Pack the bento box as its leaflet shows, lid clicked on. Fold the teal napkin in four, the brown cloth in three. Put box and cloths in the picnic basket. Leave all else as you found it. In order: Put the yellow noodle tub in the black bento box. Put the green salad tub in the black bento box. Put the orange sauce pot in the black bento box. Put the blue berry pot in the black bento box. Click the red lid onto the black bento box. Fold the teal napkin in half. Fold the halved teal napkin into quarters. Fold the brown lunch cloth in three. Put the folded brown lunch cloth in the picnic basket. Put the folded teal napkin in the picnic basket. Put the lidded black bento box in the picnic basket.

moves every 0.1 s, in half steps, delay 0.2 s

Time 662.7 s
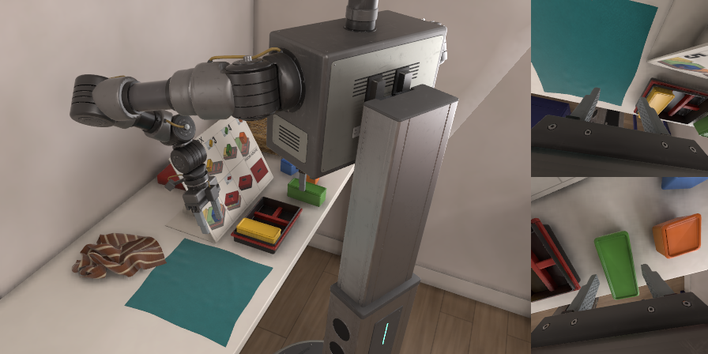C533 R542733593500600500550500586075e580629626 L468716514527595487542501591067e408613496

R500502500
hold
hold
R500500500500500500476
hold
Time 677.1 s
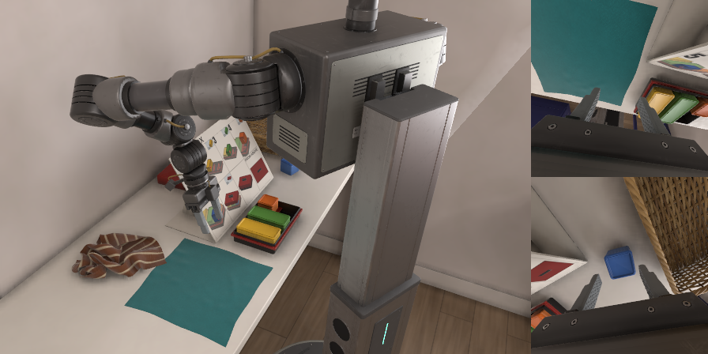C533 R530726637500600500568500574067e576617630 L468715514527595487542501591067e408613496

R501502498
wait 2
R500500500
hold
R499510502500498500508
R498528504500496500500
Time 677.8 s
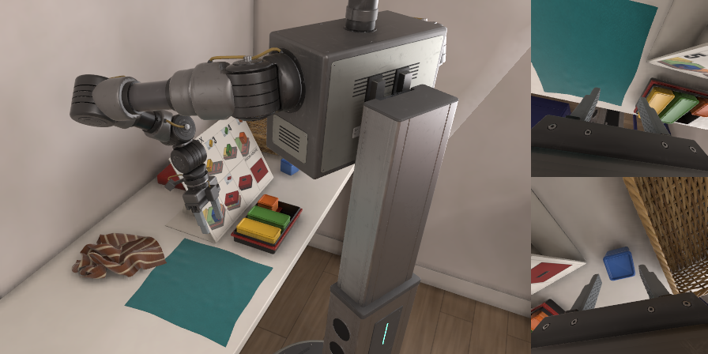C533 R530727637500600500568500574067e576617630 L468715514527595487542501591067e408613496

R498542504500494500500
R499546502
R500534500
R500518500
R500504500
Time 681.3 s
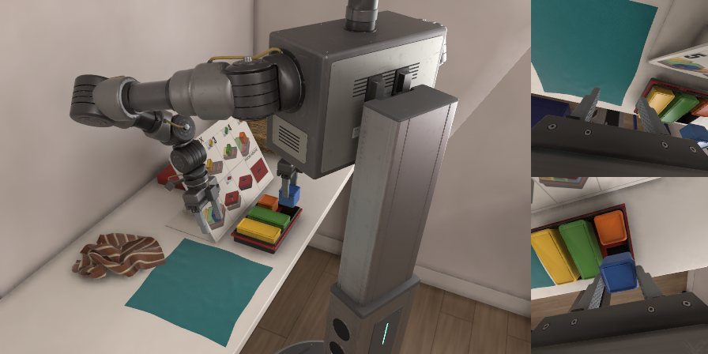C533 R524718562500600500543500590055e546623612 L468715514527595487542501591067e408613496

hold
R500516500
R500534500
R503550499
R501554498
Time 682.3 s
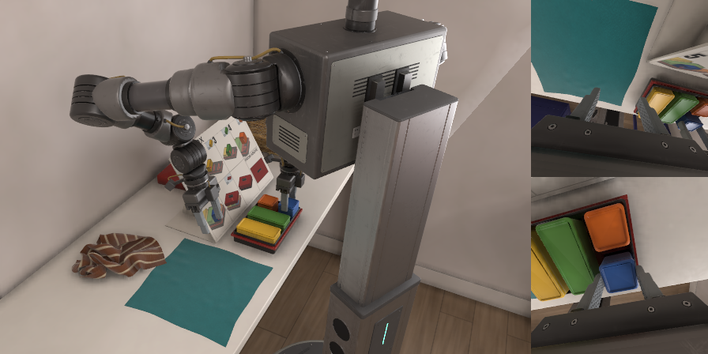C533 R524732562500600500543500590055e549632610 L468715514527595487542501591067e408613496

R500506500
hold
hold
R500500500500500500511
hold
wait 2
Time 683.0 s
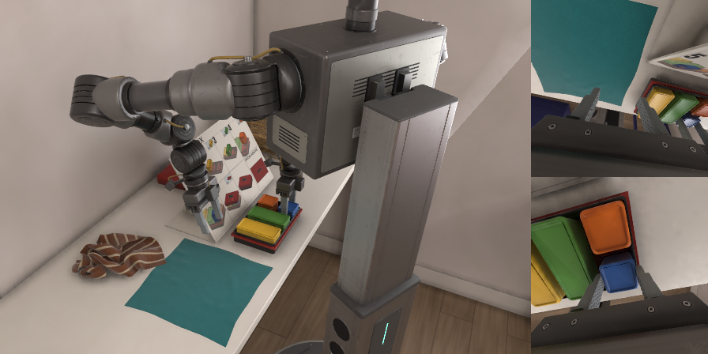C533 R524735562500600500543500590056e550635609 L468716514527595487542501591067e408613496

R501496498 L502500496
R501480498 L512500484
R500462500 L524500467
R500456500 L538500447e499528473
R502462501 L545500435e501538465
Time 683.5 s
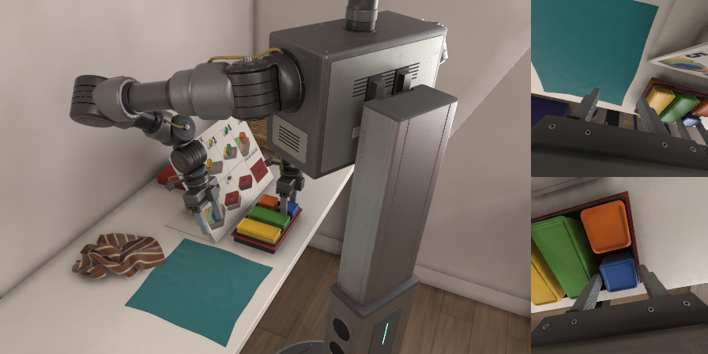C533 R524733562500600500543500590066e549633610 L469716513527595487542501591067e408614495

R502476501 L543500441
L530500459
L516500481
R500500500
hold
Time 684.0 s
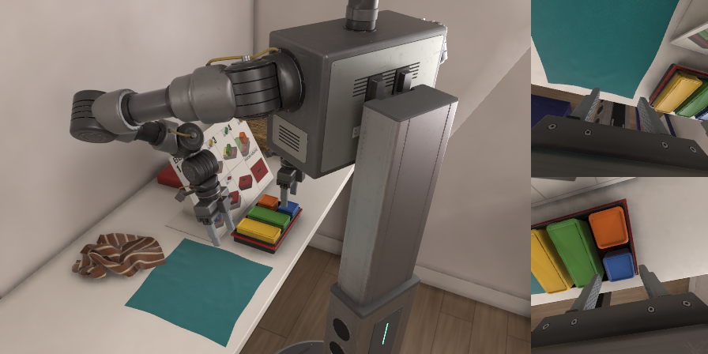C533 R524726562500600500543500590066e548629611 L478716501527595487542500591067e408621489

hold
hold
B500500497
B501500487
B503500472
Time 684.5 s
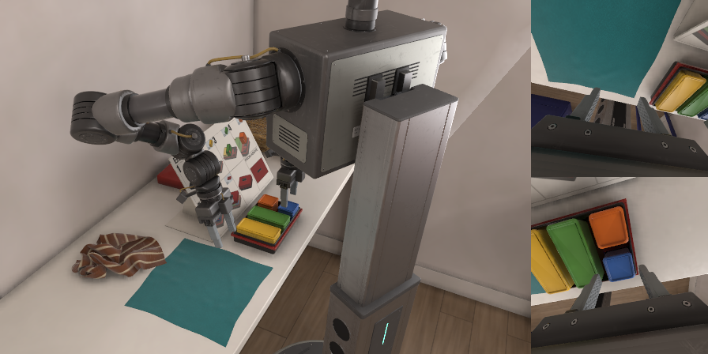C533 R524726562500600500543500590066e548629611 L478716500527595487542501591067e408621490

B504500456
R503502503 L500498504500502500500 B505500443
B506500434
R504500502 B508500427
L502500501 B508500423
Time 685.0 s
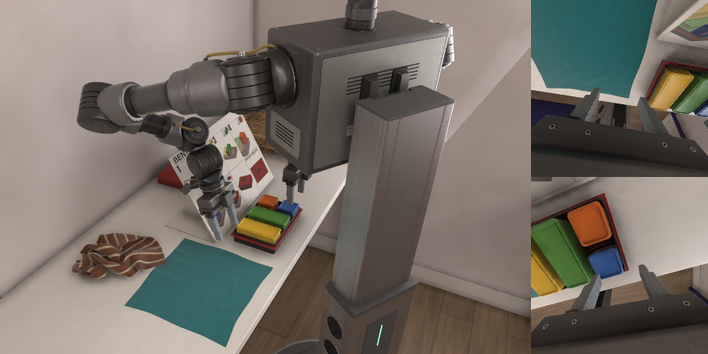C533 R533726568500600500555500584066e567629613 L479716512525595483554500584067e409621515

B508499421
B507500424
B507500429
B506500439
B505500449
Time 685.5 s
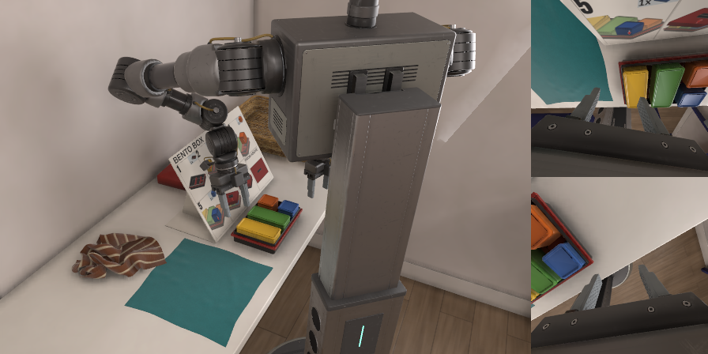C533 R554726575500600500575500566066e597629610 L487716536520595477575500566067e419621557

L499500497 B504500463
B503500478
R496500498 L497500497
hold
hold
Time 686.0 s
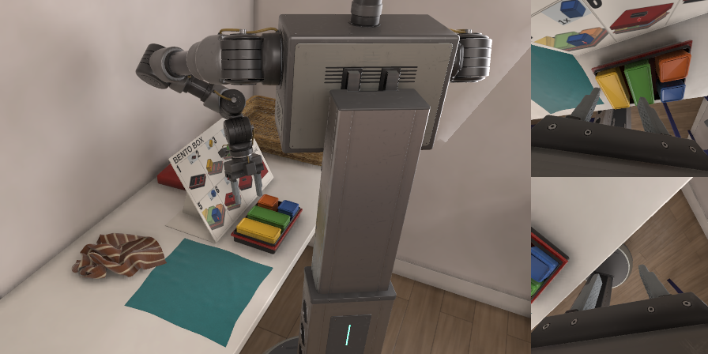C533 R565726576500600500583500555066e610629606 L493715547516595474583500555067e427621574

hold
hold
hold
L492488512500500500484
L482472525
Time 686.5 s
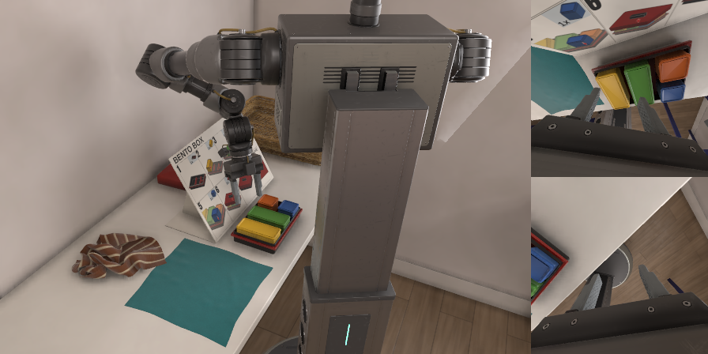C533 R564726576500600500584500555066e610629606 L493715547517595475583500555067e427621574

L467450547
L458434562
L447420577
L443414581
L440410587
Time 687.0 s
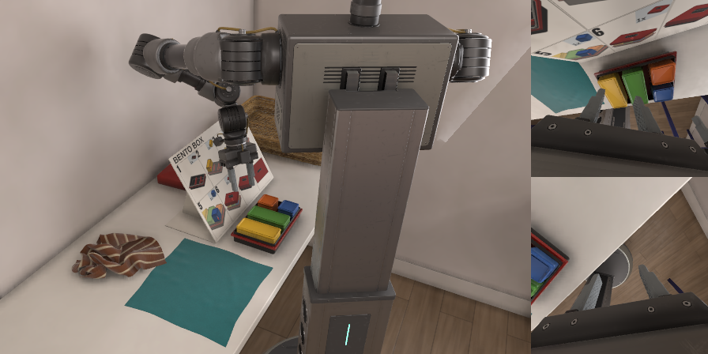C533 R564726576500600500583500555066e610629606 L486705557517595475583500555051e420607572

L440410587e474414479
L440410587e482420481
L440410587e491428485
L439414589499502502500e497440492
L436422591501506503500e509444504
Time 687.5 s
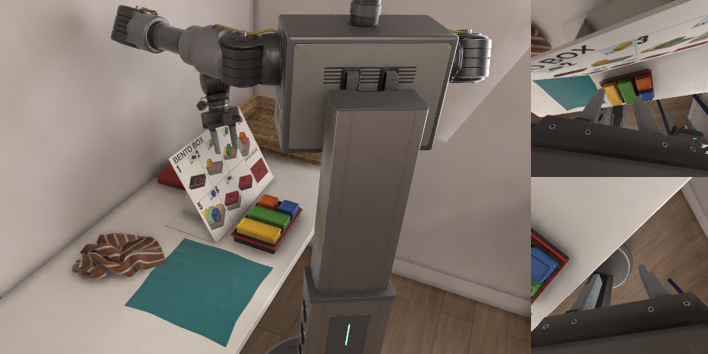C533 R564726576500600500583500555066e610629606 L471684577517595475583500555051e414587566

L432442594505518504500e520454518
L431468596509532504500e529464529
L436518591513542506500
L440566587515546507500
L446604574515546507500
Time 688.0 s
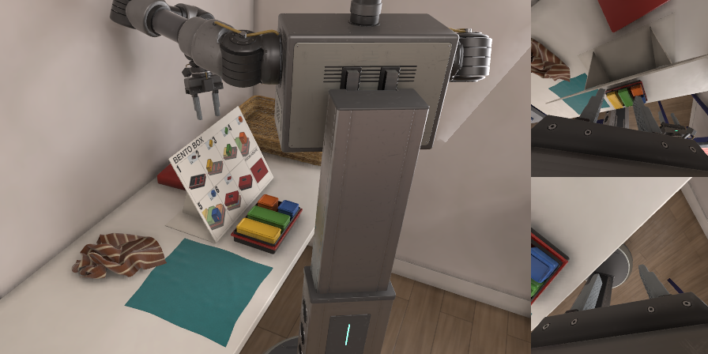C533 R564726576500600500584500555066e610629606 L456670600512596476590499543051e418578570

L450620565515548505500
Re502500501 L456626557518548504500e525580531
L461628555519548502500
L462628553517548501500
L464628554517548501500e533594520
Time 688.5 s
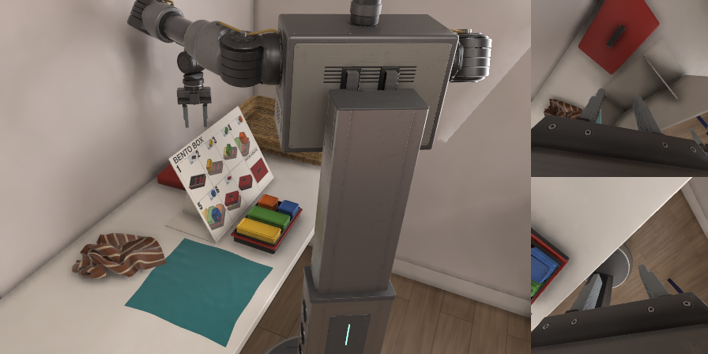C533 R564726576500600500583500555066e610629606 L444694617501599486600499506051e426593579

L466622550516544499500
L470608546514538498500
L478582534512530499500e531572505
L487558523509520500500e523558502
L493534510506510501500
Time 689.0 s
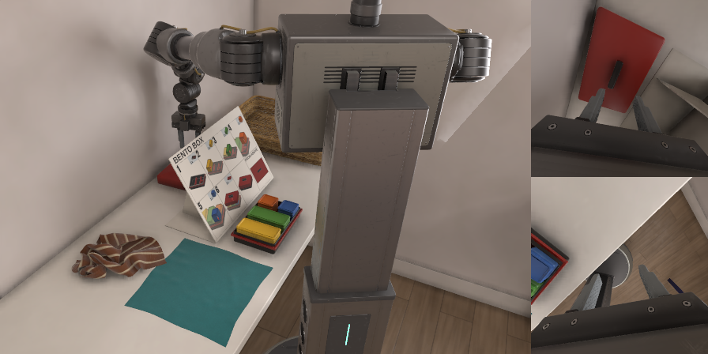C533 R564726576500600500583500555066e610629606 L436719628500600496596499473051e433609583

L498520504
L501510498
L501506498500500500500
hold
hold
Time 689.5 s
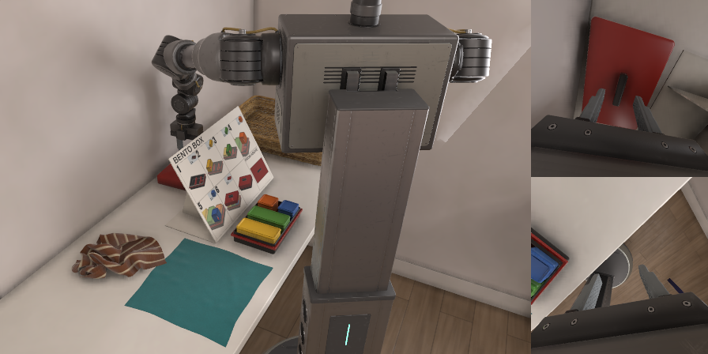C533 R564726576500600500583500555066e610629606 L434728631500600500593500464051e437618583

hold
L503518503
L504536506500502500500
L505548504
L501542503
L500528500
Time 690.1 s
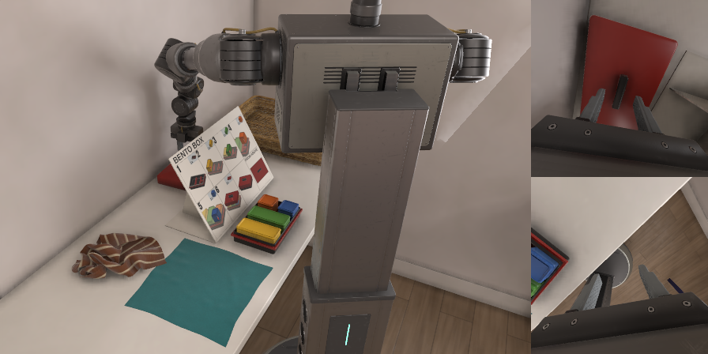C533 R564726576500600500584500555066e610629606 L435732632500600500593500464051e442623584

hold
hold
hold
hold
L500500500500500500460
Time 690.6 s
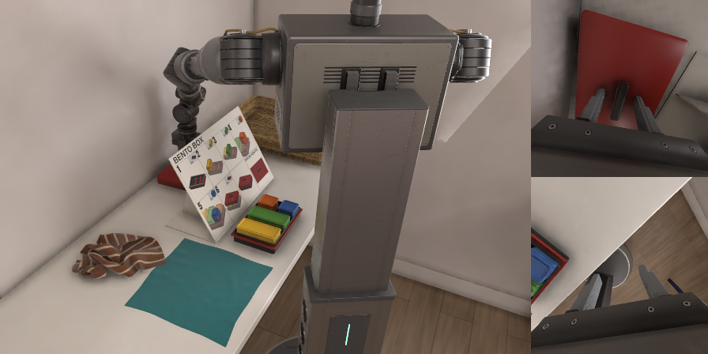C533 R564726576500600500583500555066e610629606 L435737632500600500593500464051e444626585

L500500500500500500460
L500500500500500500460
L501500498500500500460
hold
hold
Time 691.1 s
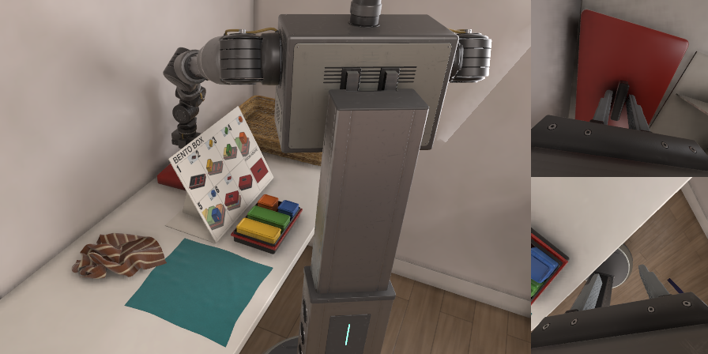C533 R564726576500600500583500555066e610629606 L435737632500600500593500464019e444626585

L500500500
hold
L500490500
L500474500
L499446502
L500418500
L500390500
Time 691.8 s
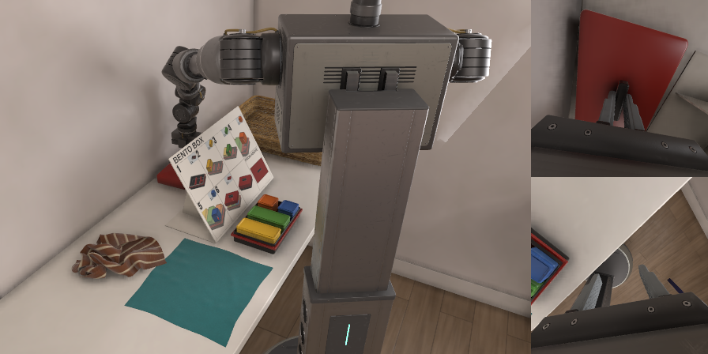C533 R564726576500600500584500555066e610629606 L434735632500600500593500464016e443625584

L501374498
L503366499
L501364498
L502364501
L500364500
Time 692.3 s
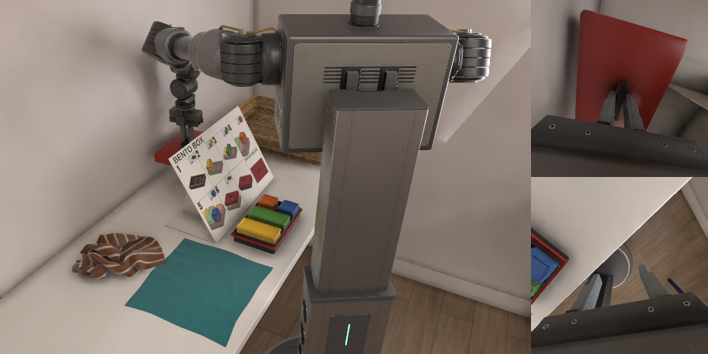C533 R564726576500600500583500555066e610629606 L434711632500600500593500464016e430605581

L500364500
L500364500e490414484
L502372501
L503388499
L503414499
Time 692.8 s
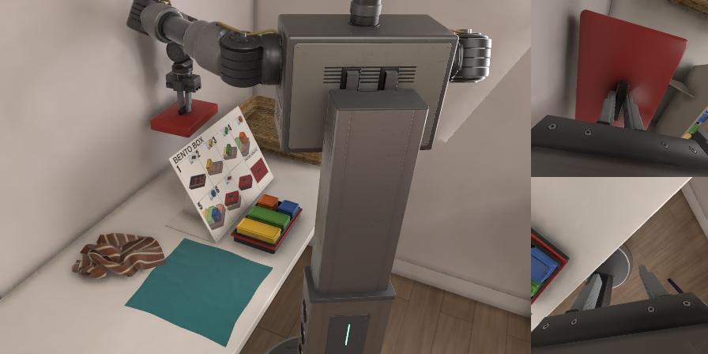C533 R564726576500600500584500555066e610629606 L434675632500600500593500464016e423580576

L500440500
L498466499
hold
hold
hold
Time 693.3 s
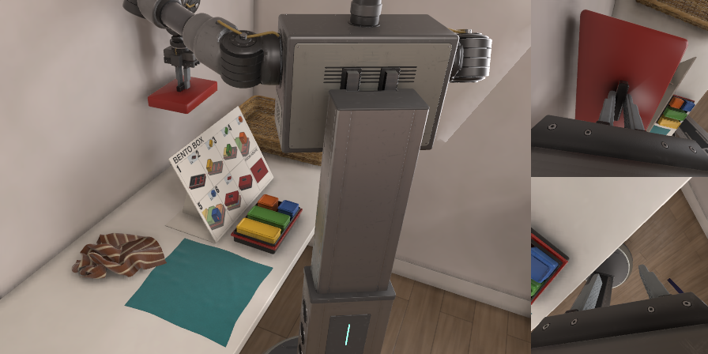C533 R564726576500600500583500555066e610629606 L434659632500600500593500464016e423573574

hold
L502498501
B497500499
B490500499
B478500500
B466500502
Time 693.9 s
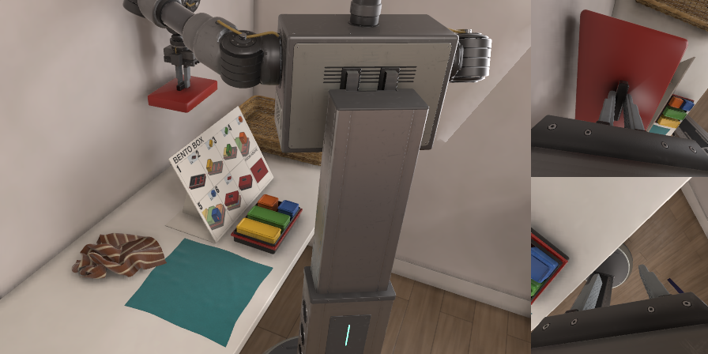C533 R564727576500600500584500555066e610629605 L435659632500600500593500463016e424573574

B456500503
B447500503
B440500502
B434500501
B431500501
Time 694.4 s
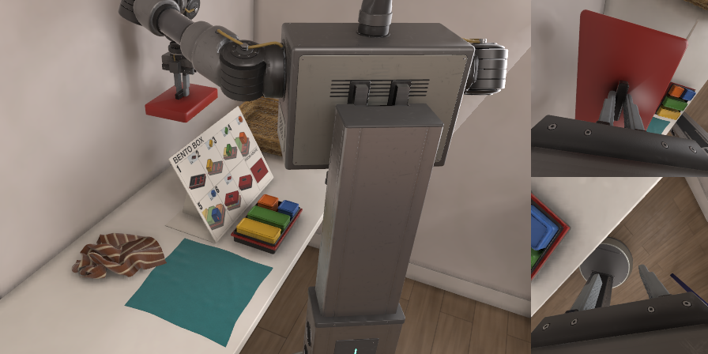C533 R566726555500600500584500555066e612629587 L436659611500600500593500463016e425573556

B430500501
B431500501
B435500500
B440500500
B448500500
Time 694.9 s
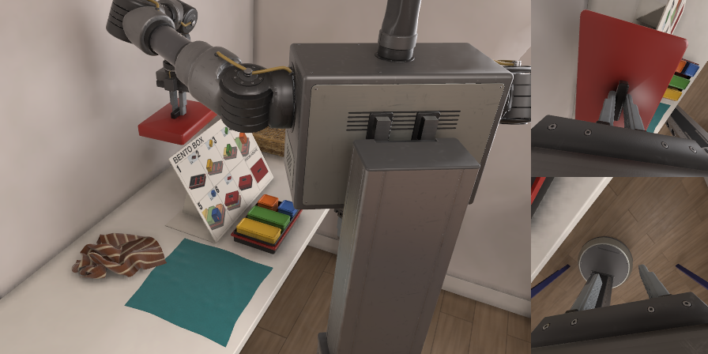C533 R569726516500600500583500555066e615629546 L439659571500600500593500464016e428573514

B457500500
L500502504 B467500500
B478500500
hold
hold
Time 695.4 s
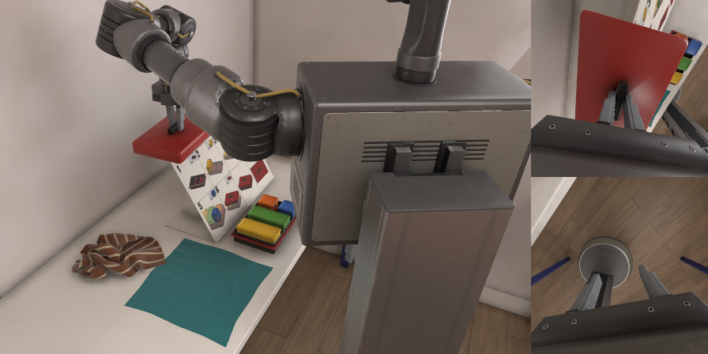C533 R571726495500600500583500555066e616629525 L441659550500600500593500464016e430573493

hold
hold
hold
hold
hold
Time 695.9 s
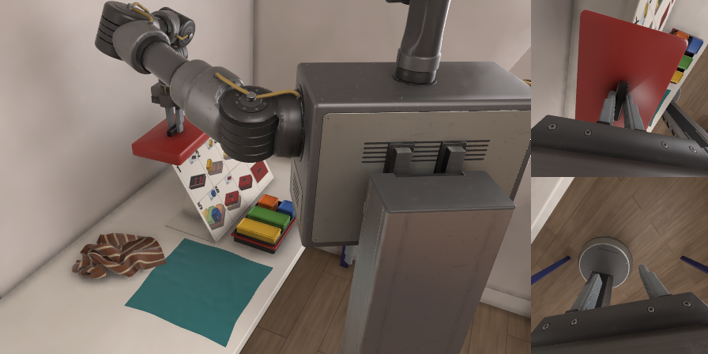C533 R570727496500600500583500555066e616629525 L441659551500600500593500464016e430573493

hold
hold
L521506503
L545510499
L577520496500502500500
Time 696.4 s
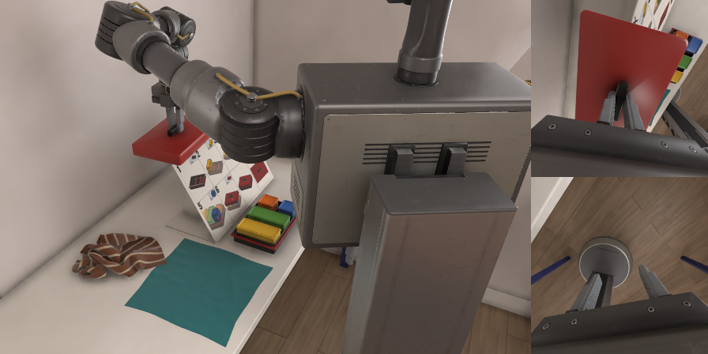C533 R571726495500600500583500555066e616629525 L441659551500600500593500464016e430573493

L598528497
L613542499500504500500
L616554503500504500500
L610568500
L603580497501504498500
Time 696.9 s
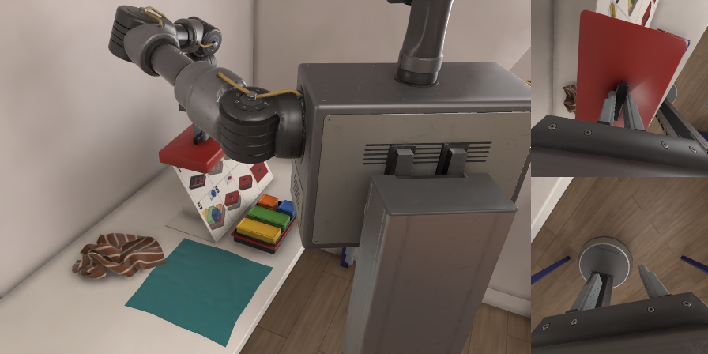C533 R571726495500600500583500555066e616629525 L464668551499600500592500462016e437578501

L594590497
L587596498500504500500e559558543
L582600498
L580602499500502500500
L580604499501502498500
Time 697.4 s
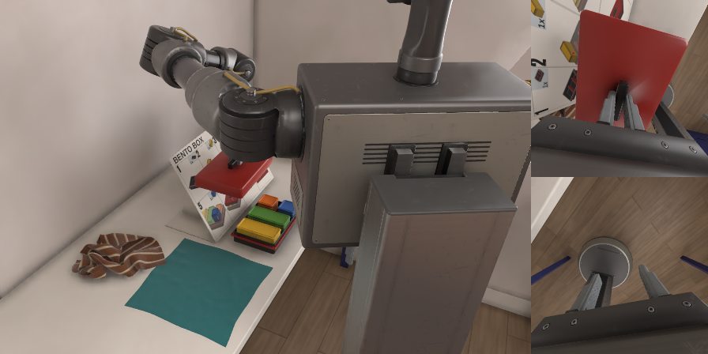C533 R570726495500600500583500555066e616629525 L485687550500600500592500460016e447589509

L577602500501504498500
L569592499
L561580497
L547560499500502500500
L531540499
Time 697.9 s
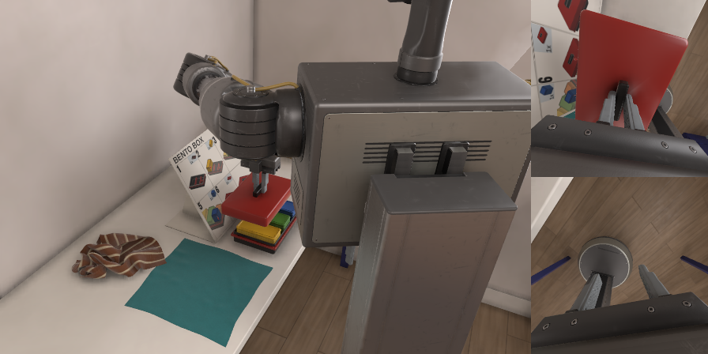C533 R571726495500600500583500555066e616629525 L503711550500600499591499458016e464606516

L515524500
L505514498
L500506500
hold
L500500500
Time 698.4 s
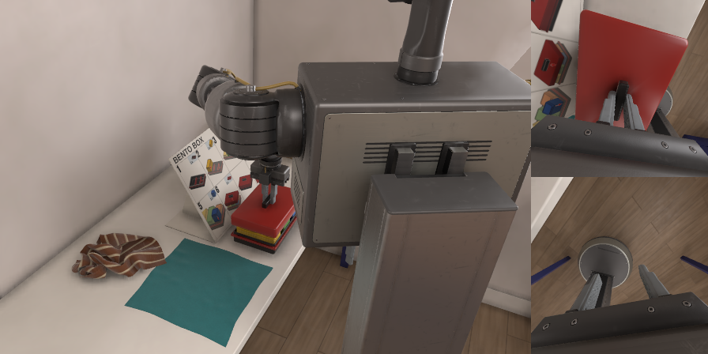C533 R571726495500600500583500555066e616629525 L508720550500600499590499457016e472614517

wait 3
L500512496
L501526494
L501536494
L501532498
L499526497
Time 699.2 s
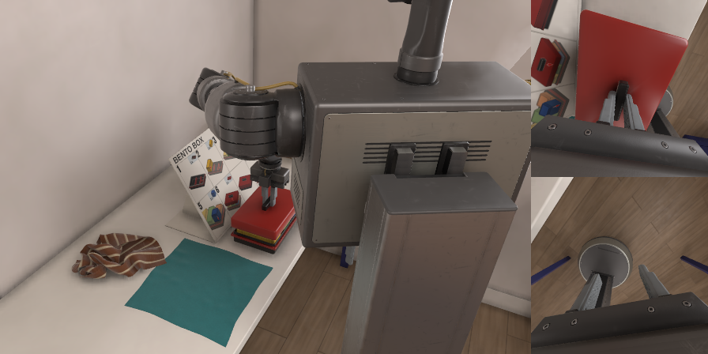C533 R571726495500600500583500555066e616629525 L508723550500600499590499457015e473617516

L500518500
L500516500
L500522500
L500528500
L499526497
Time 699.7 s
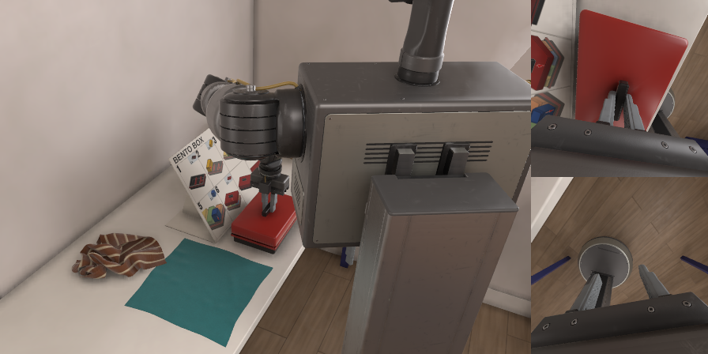C533 R571726495500600500583500555066e616629525 L508727550500600500590500457016e474620515

L499526497
hold
L499520497
L499514497
L499508497
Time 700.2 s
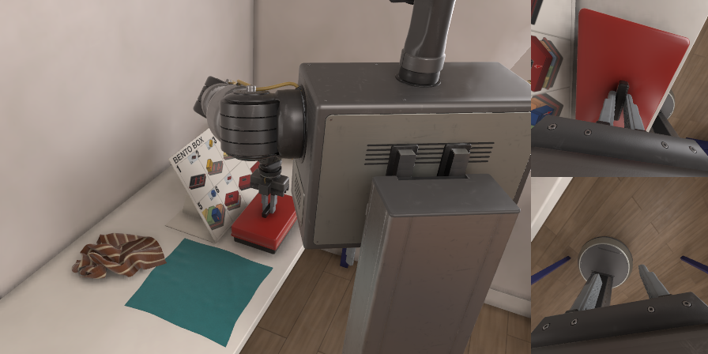C533 R571726495500600500583500555066e616629525 L508728550501600501590500457016e475621515

L499504497
hold
L501504498
hold
hold
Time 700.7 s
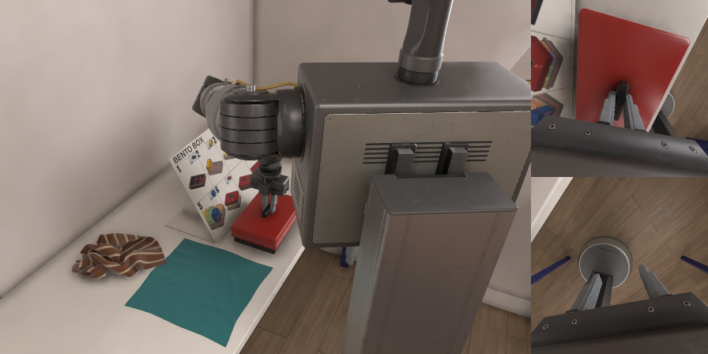C533 R571726495500600500584500555066e616629525 L508728550500600500590500457015e474620515

L501496498
L499492497
L500490500
hold
hold
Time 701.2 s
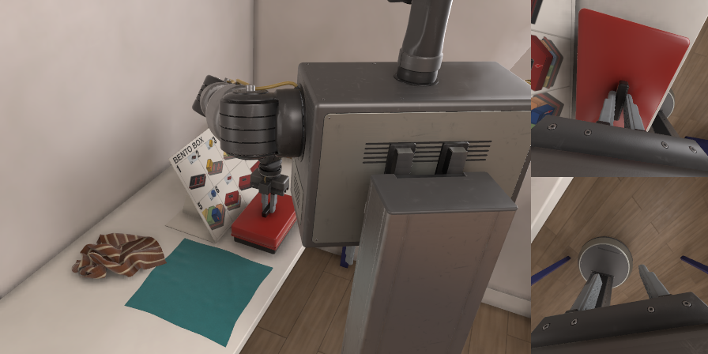C533 R571726495500600500583500555066e616629525 L508727549500600499590499457015e474620516

L501498498
hold
L500500500
L500504500
L500506500
L501506498
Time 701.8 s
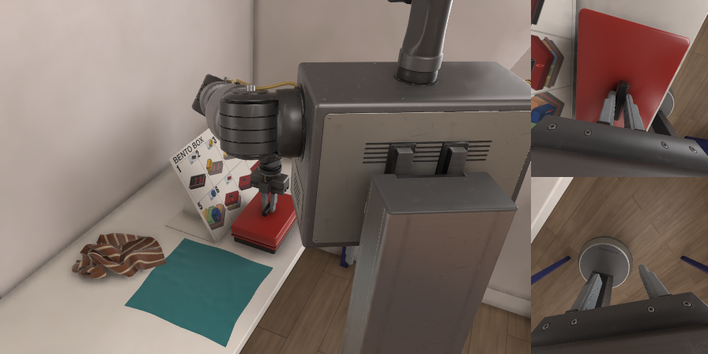C533 R571726495500600500583500555066e616629525 L508727550500600499590499457015e474620516

L500506500
L501506498
L499508497
L499506497
hold
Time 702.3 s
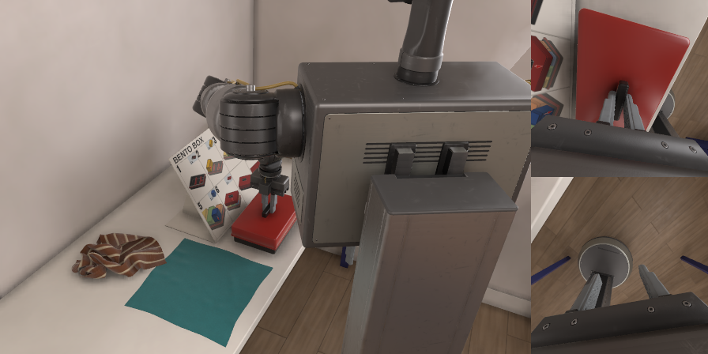C533 R571726495500600500583500555066e616629525 L508728550500600500590500457015e474620515

L501506498
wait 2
L499506497
L500506496
L497506497
hold
L498506499
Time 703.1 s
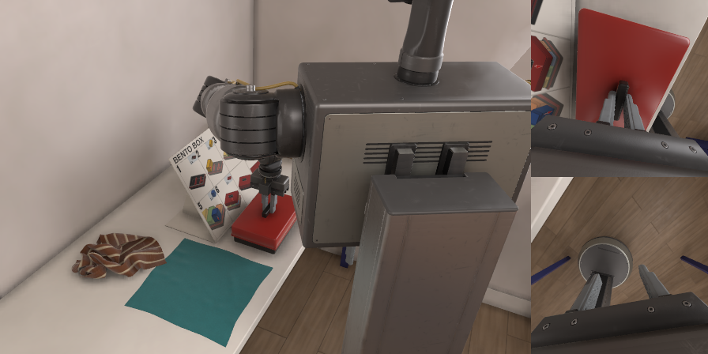C533 R571726495500600500583500555066e616629525 L508728550500600500590500457015e474620515

hold
L496506500
L497506501
L501506503
hold
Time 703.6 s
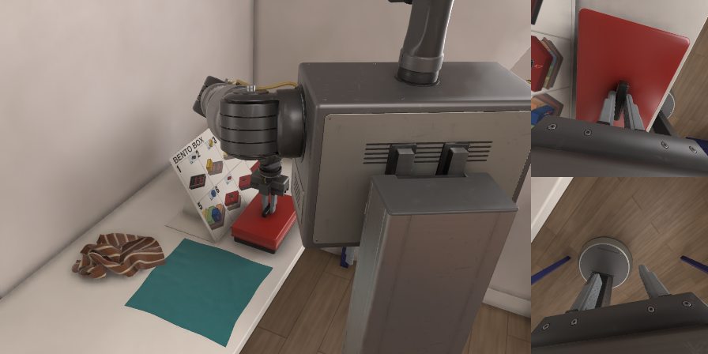C533 R571726495500600500583500555066e616629525 L508728550500600500590500457015e474620515

L503506499
L503506497
L506504496
hold
L503506493
L503506493
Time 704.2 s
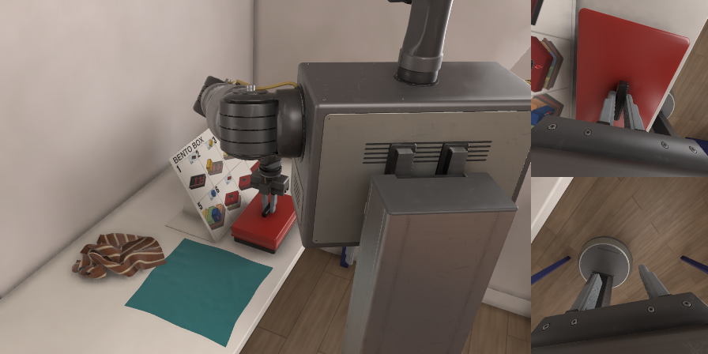C533 R571726495500600500583500555066e616629525 L508728550500600500590500457015e475620516

L502504490
hold
L500506491
L496506494
L495506496
hold
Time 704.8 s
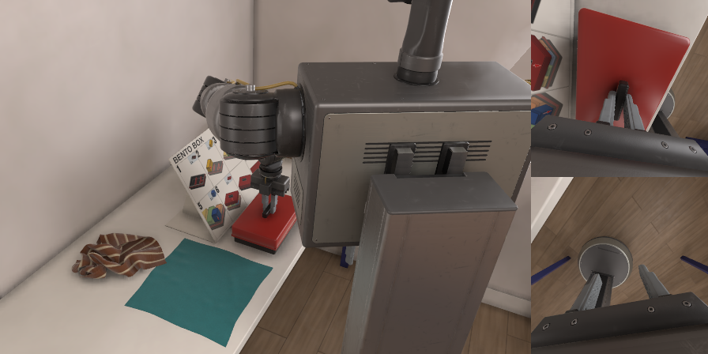C533 R571726495500600500583500555066e616629525 L509728549500600500590500457015e474620515

hold
L499504497
L499506497
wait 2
L498506499
L495506502
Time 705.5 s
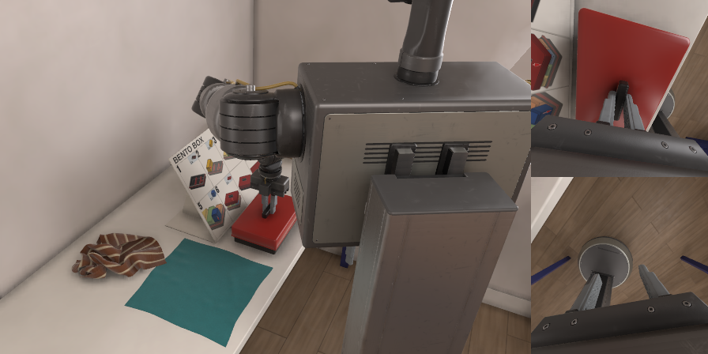C533 R571726495500600500583500555066e616629525 L508728549500600500590500457015e474620515

L494506504
L492506507
L497506507
L497506507
L497506507
L498506508
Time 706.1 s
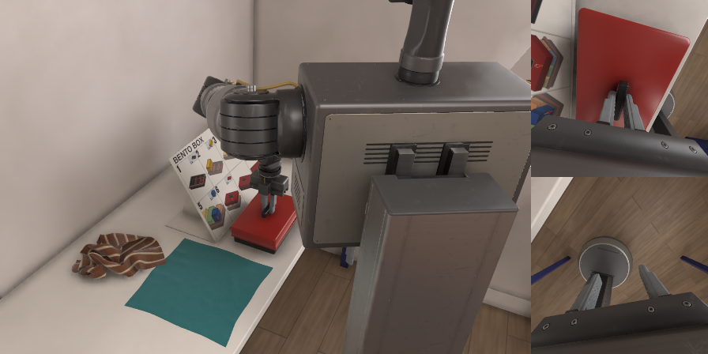C533 R571726495500600500583500555066e616629525 L508728549500600499590499457016e475620515

hold
L502506505
L503506503
L497504501
L497504501
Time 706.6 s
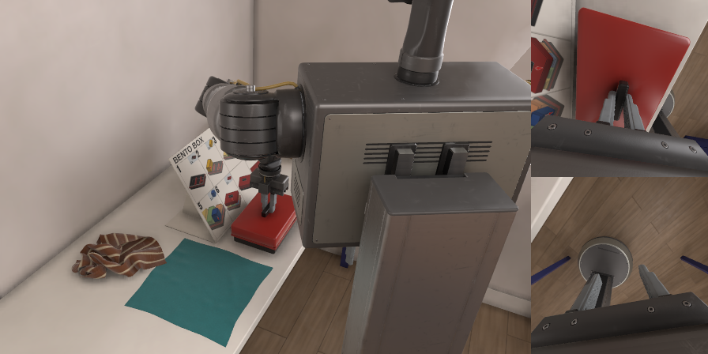C533 R571726495500600500583500555066e616629525 L508728551500600498590499457016e477621516

hold
L497506501
L500508500503498499500
L500510500500498500500
L498510499498498499500
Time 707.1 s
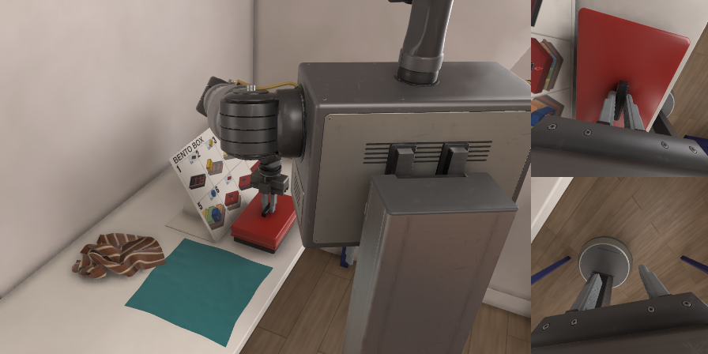C533 R571726495500600500583500555066e616629525 L508728550500600498590499457015e476621516

L499510497497500501500
L497510497495500502500
L497512497
L497516497
L495518496497500503500
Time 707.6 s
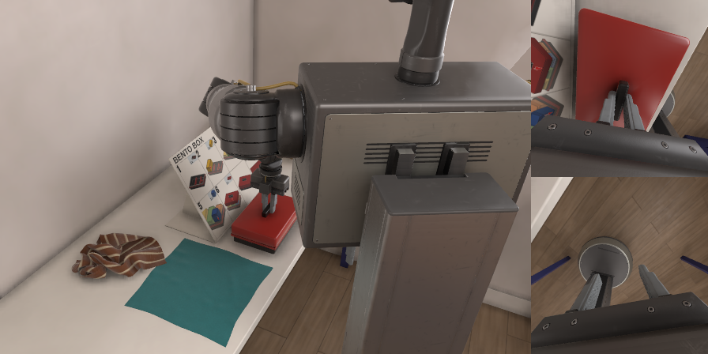C533 R571726495500600500583500555066e616629525 L508729551499600497591500458015e478621516

L495518496499500502500
L497520497
L497522497502500501500
L497524497503502499500
L497526497501502498500
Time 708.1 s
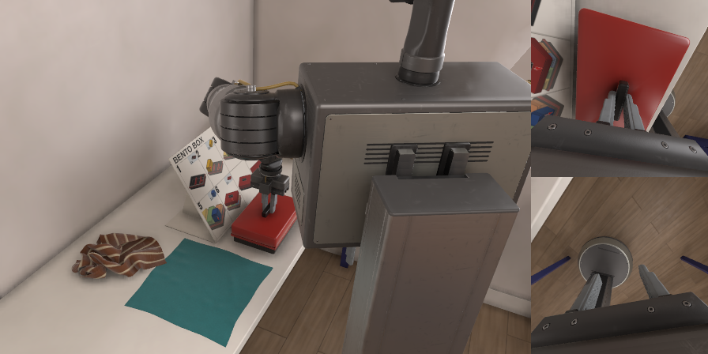C533 R571726495500600500583500555066e616629525 L508729551499600497591500458015e478621516

L497528497
L497530497498500499500
L497532497496500500500
L495532496
L494534493495500502500
